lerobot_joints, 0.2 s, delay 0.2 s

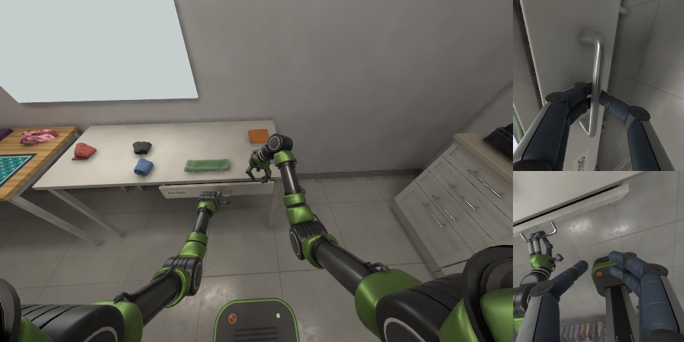R joints -11 32 86 39 -96 124, 642 -38 942, 1 5 -100, -20 -98 -5, 30, tips 0 -24 146, 12 23 147, -12 23 147. L joints -3 18 61 -1 -65 4, 707 195 705, 81 0 -59, -59 0 -81, 0, tips 0 1 143, 12 -5 145, -12 -4 145. Torso joints 597. Base. Head -3 49. Camera 115 -3 1600, 66 -3 -75, -5 -100 0
{"right_j1.pos": -10.7, "right_j2.pos": 31.7, "right_j3.pos": 85.7, "right_j4.pos": 39.4, "right_j5.pos": -96.2, "right_j6.pos": 123.9, "right_grip.pos": 24, "right_thumb_x.pos": 0.0, "right_thumb_y.pos": -23.9, "right_thumb_z.pos": 146.0, "right_index_x.pos": 11.5, "right_index_y.pos": 22.9, "right_index_z.pos": 146.5, "right_middle_x.pos": -11.5, "right_middle_y.pos": 23.3, "right_middle_z.pos": 146.5, "left_j1.pos": -3.2, "left_j2.pos": 18.5, "left_j3.pos": 61.1, "left_j4.pos": -0.9, "left_j5.pos": -65.2, "left_j6.pos": 3.7, "left_grip.pos": 0, "left_thumb_x.pos": 0.0, "left_thumb_y.pos": 1.2, "left_thumb_z.pos": 142.9, "left_index_x.pos": 11.5, "left_index_y.pos": -4.7, "left_index_z.pos": 144.7, "left_middle_x.pos": -11.5, "left_middle_y.pos": -4.4, "left_middle_z.pos": 144.7, "t1.pos": 596.9, "forward.pos": 0.0, "left.pos": 0.0, "turn_left.pos": 0.0, "pan.pos": -2.8, "tilt.pos": 48.7}

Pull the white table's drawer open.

{"right_j1.pos": -10.7, "right_j2.pos": 31.7, "right_j3.pos": 85.7, "right_j4.pos": 39.4, "right_j5.pos": -96.2, "right_j6.pos": 123.9, "right_grip.pos": 24, "right_thumb_x.pos": 0.0, "right_thumb_y.pos": -23.8, "right_thumb_z.pos": 146.0, "right_index_x.pos": 11.5, "right_index_y.pos": 23.4, "right_index_z.pos": 146.5, "right_middle_x.pos": -11.5, "right_middle_y.pos": 23.6, "right_middle_z.pos": 146.3, "left_j1.pos": -3.6, "left_j2.pos": 9.5, "left_j3.pos": 73.6, "left_j4.pos": -1.0, "left_j5.pos": -68.7, "left_j6.pos": 4.0, "left_grip.pos": 0, "left_thumb_x.pos": 0.0, "left_thumb_y.pos": -17.2, "left_thumb_z.pos": 131.1, "left_index_x.pos": 11.5, "left_index_y.pos": 10.4, "left_index_z.pos": 136.6, "left_middle_x.pos": -11.5, "left_middle_y.pos": 10.3, "left_middle_z.pos": 137.2, "t1.pos": 597.1, "forward.pos": 0.0, "left.pos": -0.1, "turn_left.pos": 0.0, "pan.pos": -2.9, "tilt.pos": 48.8}
